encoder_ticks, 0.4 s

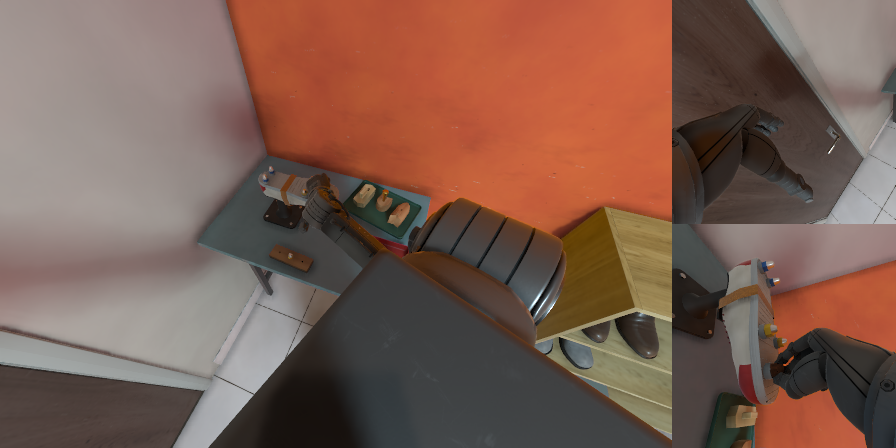R joints -6 17 6 110 -29 -61 16, 464 -431 957, 8 -60 -80, 92 -26 30, 0, tips 12 33 102, 20 50 106, 4 33 100, -8 34 50, -18 34 45. L joints 16 147 -2 75 150 -81 -10, 364 433 1553, 0 0 -100, -100 0 0, 81, tips 13 10 103, 18 -89 104, 3 -89 105, -11 -90 102, -24 -88 86. Torso joints 862. Base. Head -50 54. Camera 97 -57 1523, 38 -44 -81, -76 -65 0
1977,2236,2118,3303,1719,1349,2228,0,12,33,102,20,50,106,4,33,100,-8,34,50,-18,34,45,2228,3717,2021,2897,3752,1129,1929,81,13,10,103,18,-89,104,3,-89,105,-11,-90,102,-24,-88,86,862,0,0,2048,1485,2665

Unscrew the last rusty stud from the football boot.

1870,2411,2120,3331,1973,1533,2154,0,20,72,75,13,18,88,2,19,89,-8,35,48,-18,35,43,2228,3715,2020,2898,3751,1131,1928,81,13,10,103,18,-89,104,3,-89,105,-11,-90,102,-24,-88,86,863,0,0,2048,1485,2665
